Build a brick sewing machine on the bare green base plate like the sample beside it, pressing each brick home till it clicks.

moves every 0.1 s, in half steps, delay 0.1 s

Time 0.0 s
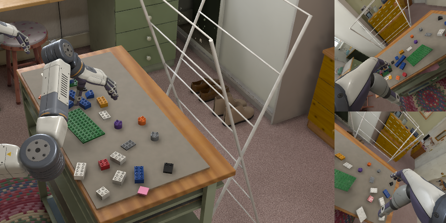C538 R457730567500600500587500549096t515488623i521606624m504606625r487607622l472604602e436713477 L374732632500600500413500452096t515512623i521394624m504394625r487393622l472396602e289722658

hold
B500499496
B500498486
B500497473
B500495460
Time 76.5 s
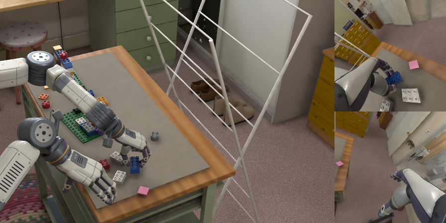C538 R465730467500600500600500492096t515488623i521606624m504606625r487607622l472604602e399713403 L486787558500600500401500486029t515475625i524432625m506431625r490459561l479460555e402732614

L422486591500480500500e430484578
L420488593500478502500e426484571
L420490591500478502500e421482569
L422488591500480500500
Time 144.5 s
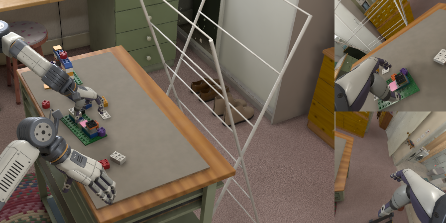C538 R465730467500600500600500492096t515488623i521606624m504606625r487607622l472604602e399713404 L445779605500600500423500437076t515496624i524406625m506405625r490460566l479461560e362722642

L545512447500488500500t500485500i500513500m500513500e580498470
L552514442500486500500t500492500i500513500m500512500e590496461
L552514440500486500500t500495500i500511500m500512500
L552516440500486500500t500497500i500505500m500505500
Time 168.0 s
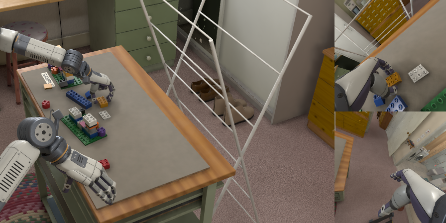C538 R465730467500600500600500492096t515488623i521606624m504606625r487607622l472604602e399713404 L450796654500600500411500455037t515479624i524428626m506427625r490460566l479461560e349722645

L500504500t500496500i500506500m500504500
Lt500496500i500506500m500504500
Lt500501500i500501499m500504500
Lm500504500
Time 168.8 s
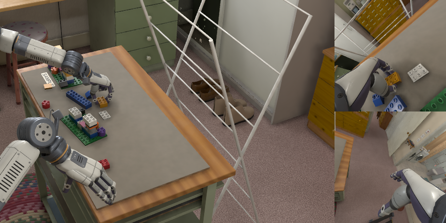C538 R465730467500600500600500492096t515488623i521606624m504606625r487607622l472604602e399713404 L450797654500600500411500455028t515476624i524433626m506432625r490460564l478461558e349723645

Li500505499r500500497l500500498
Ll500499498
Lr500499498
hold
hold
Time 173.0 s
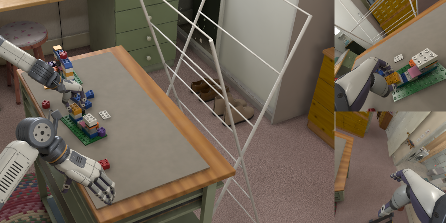C538 R465730467500600500600500492096t515488623i521606624m504606625r487607622l472604602e399713404 L428786627503600499424502435025t515474624i526435625m506434624r490458558l479458553e334718646

L502526500
hold
hold
hold
L499514504t503477493i499512496m501509496
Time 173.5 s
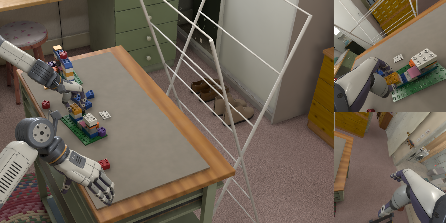C538 R465730466500600500600500492096t515488623i521606624m504606625r487607622l472604602e399713404 L428787626504600499424502435025t514474623i523435625m505434624r490458557l479458552e335718646

L499506504t499500500i500501500m500501500
L500500502t500502500i500498500m500498500e496504501
L500498502t500504500i500496500m499496500e496506501
Lt500506500i500492500m500492501r500501502l500501502
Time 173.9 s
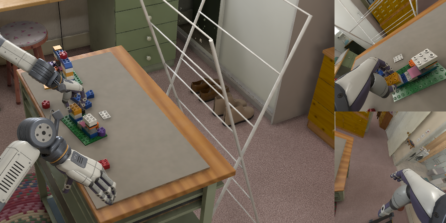C538 R466731467500600500600500492096t515488623i521606624m504606625r487607622l472604602e399714404 L428786626502600498424500435030t514477624i523433625m505432624r490458557l479458552e334718646

L500494500t500505500i500493500r500501504l500502503
L500484500t501502500i500496500m501497501r500501503l500501502
L502468498r500501506l501502503
L504444486500504500500l501502503
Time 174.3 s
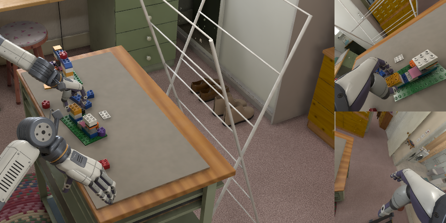C538 R465730467500600500600500492096t515488623i521606624m504606625r487607622l472604602e399713404 L428784627502600498424501435041t514482624i523426625m505426625r490459560l478460554e334719646

L506426469500510500500t500500501i500499500m501499500r500500504l501502503
L512436437500518500500r500500502l500500502
L518466409500528500500r500500502
L524494394502532502500l500500501
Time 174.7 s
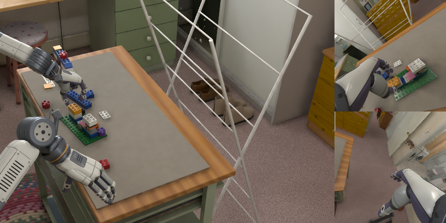C538 R465730467500600500600500492096t515488623i521606624m504606625r487607622l472604602e399713404 L430771615502600498417501444042t515482625i523425625m507425625r490460565l479461558e337719646

L524512390502534502500l500500501
L523520386502534500500
L522522388500534500500l500499501
L522522388500534502500
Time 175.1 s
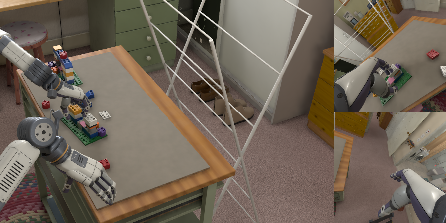C538 R465730467500600500600500492096t515488623i521606624m504606625r487607622l472604602e399713404 L435775593501600499406501465042t515482625i523425625m507425625r490460566l479461559e352722645

L522520388500534502500e587512479
L522520388500532500500
L524520392502532498500
L521530396502532500500
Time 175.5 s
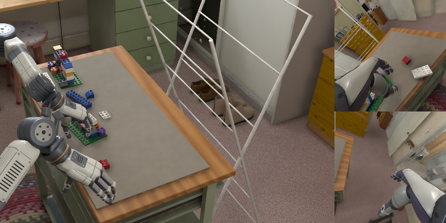C538 R465730467500600500600500492096t515488623i521606624m504606625r487607622l472604602e399713404 L439778573500600500401500485042t515482625i523425625m507425625r490460566l479461560e366724641

L518536408500528500500
L513546433500520500500
L507552463500512500500
L502544486
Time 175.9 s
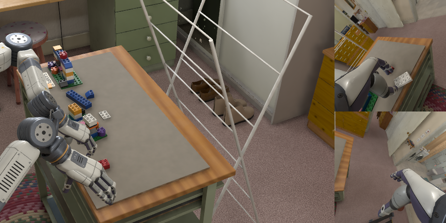C538 R465730467500600500600500492096t515488623i521606624m504606625r487607622l472604602e399713404 L443787556500600501400500503042t515482625i523425625m507425625r490460566l479461560e382730632

L501530496
L500514500
hold
hold
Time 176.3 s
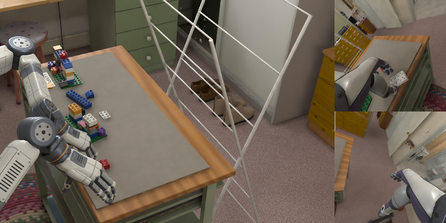C538 R465730467500600500600500492096t515488623i521606624m504606625r487607622l472604602e399713404 L443791556500600501400500503042t515482625i523425625m507425625r490460566l479461560e382732632

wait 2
L500512500
L500524500
L500528500e502504498
L500522500t500494500i500505500m500505500
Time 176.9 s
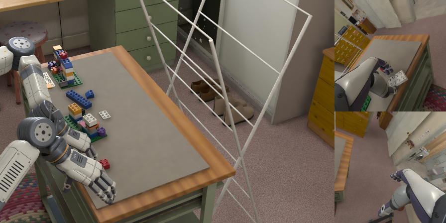C538 R465730467500600500600500492096t515488623i521606624m504606625r487607622l472604602e399713404 L443793556500600501400500503042t515482625i523425625m507425625r490460566l479461560e382733632

L500514500
L500510500t500494500i500505500m500505500
Lt500495500i500505500m500505500
Lt500495500i500505500m500505500
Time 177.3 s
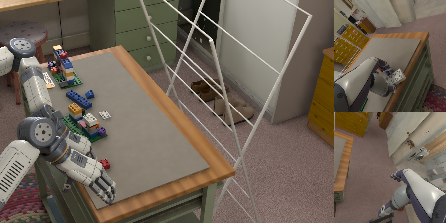C538 R465730467500600500600500492096t515488623i521606624m504606625r487607622l472604602e399713404 L443797556500600501400500503031t515476625i523430625m507430625r490460566l479461560e383733631

Lt500500499i500501500m500502500
Lt500495498i500502499r500500499l500500499
Lt501494498r500500497l500500497
Lm500502499
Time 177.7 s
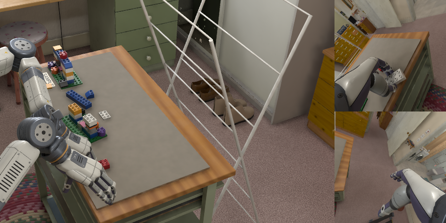C538 R465730467500600500600500492096t515488623i521606624m504606625r487607622l472604602e399713404 L443797556500600501400500503029t515475624i524432625m507431626r490460566l478461559e383733631

Lr500500497
Lr500499498l501499498
Lr500499498
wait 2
L500486500
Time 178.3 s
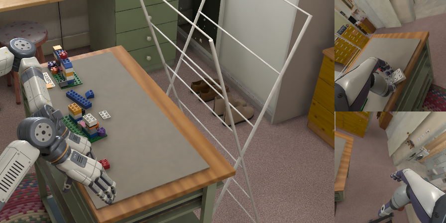C538 R465730467500600500600500492096t515488623i521606624m504606625r487607622l472604602e399713404 L443797556500600501400500503028t515475624i524431625m507431625r491459561l479460555e383733631

L499470504
L498446518500496500500
L493430535500490500500
L486434565500480500500
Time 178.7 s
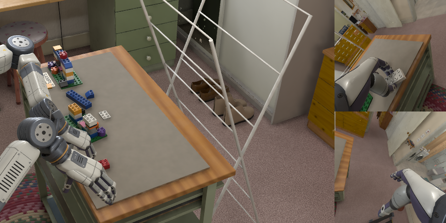C538 R465730467500600500600500492096t515488623i521606624m504606625r487607622l472604602e399713404 L442790558500600501400500501028t515475624i524431625m507431625r491459561l479460555e381731632

L480450590500474500500
L477466604500470500500
L478472608500470500500
L478476608500468500500
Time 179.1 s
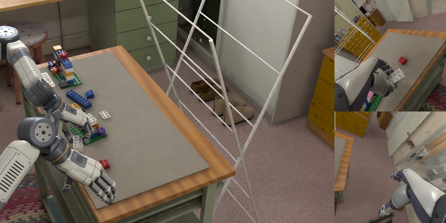C538 R465730467500600500600500492096t515488623i521606624m504606625r487607622l472604602e399713404 L438779579500600500402500481028t515475624i524431625m507431625r491459561l479460555e364725641

L478476608500468500500
L476476606500470500500
L478476608500470500500
L478476610500468500500
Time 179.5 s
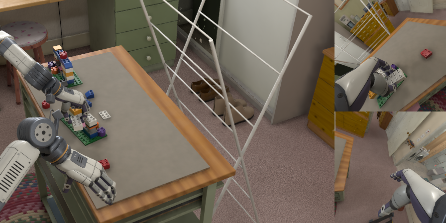C538 R465730467500600500600500492096t515488623i521606624m504606625r487607622l472604602e399713404 L433774600500600500408500460028t515475624i524431625m507431625r491459561l479460555e347720645

L478476608500468500500e433490508
L479484604502470502500e443494503
L482496594502472502500e453498502
L487520567500480500500e470498500
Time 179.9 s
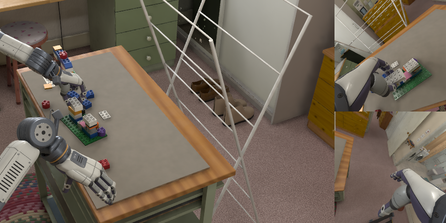C538 R465730467500600500600500492096t515488623i521606624m504606625r487607622l472604602e399713404 L429771621500600500419500442028t515475624i524431625m507431625r491459561l479460555e335719646

L493538539500488500500
L496540516
L499528504
L500514500
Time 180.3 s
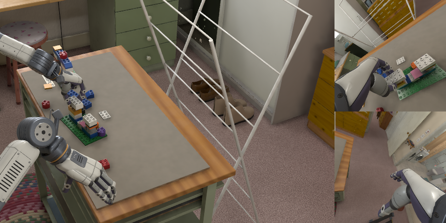C538 R465730467500600500600500492096t515488623i521606624m504606625r487607622l472604602e399713404 L428778626499600500422500438028t515475624i524431625m507431625r491459561l479460555e333719646

hold
hold
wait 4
L500504500502502498500
L498506500504502499500
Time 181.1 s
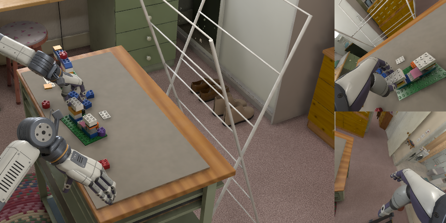C538 R465730467500600500600500492096t515488623i521606624m504606625r487607622l472604602e399713404 L428779626500600500422500438028t515475624i524431625m507431625r491459561l479460555e333719646

L498508500
hold
L500506500
L500506500
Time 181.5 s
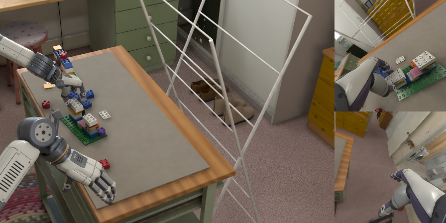C538 R465730467500600500600500492096t515488623i521606624m504606625r487607622l472604602e399713404 L428780626500600502421501438028t515475624i524431625m507431625r491459561l479460555e333718646

L500506500
hold
hold
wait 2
L500506500t500486497i499508498m499508497
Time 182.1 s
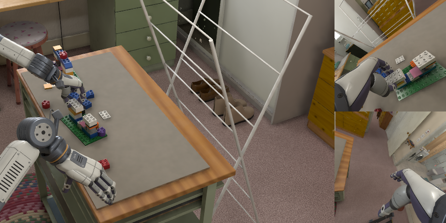C538 R465730467500600500600500492096t515488623i521606624m504606625r487607622l472604602e399713404 L428780626500600502421502438028t515475624i524431625m507431625r491459561l479460555e333718646

L500510500t502471491i498515496m499515494r499500499l500500499
L500516500500500500500t505458481i497522492m499521490r499499498l500500498
L500522500t505458481r500500497
L500528500t505458480r500499497l500499498
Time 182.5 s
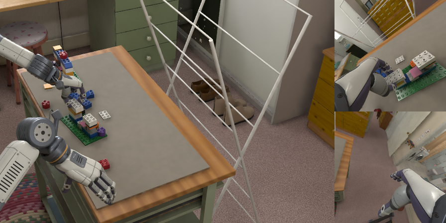C538 R465730467500600500600500492096t515488623i521606624m504606625r487607622l472604602e399713404 L428781626501600502421502438025t515473624i523433625m507433624r490459560l479460554e333718646

L500528502i498521493l500499498
L500526502t506458480m498520492r500499498
hold
hold
hold
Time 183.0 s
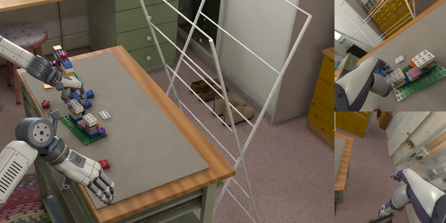C538 R465730466500600500600500492096t515488623i521606624m504606625r487607622l472604602e399713404 L428782626502600502421503438025t515472624i523433625m506432624r490458557l478459552e334718646

Lr499499499l500499499
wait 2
L500516502t502477492i499511497m499511496
L500506502t501500500i500501500m500501500r501501500l500501501
L502502502t500502500i500498500m500498500
L500498500t500504500i500496500m500496500
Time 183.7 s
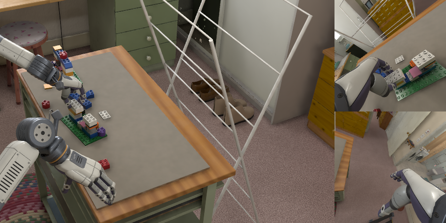C538 R465730467500600500600500492096t515488623i521606624m504606625r487607622l472604602e399714404 L428782626501600502421502438028t515474624i524432625m506432625r490458556l478458551e333718646

Lt500507500i500493500m500493500r500501502l501500501
L500496500t500507500i500493500m500494500r500501504l500500501
L500484502t500504500i500498500m500498500l501502504
L501470506r500501506l500501503
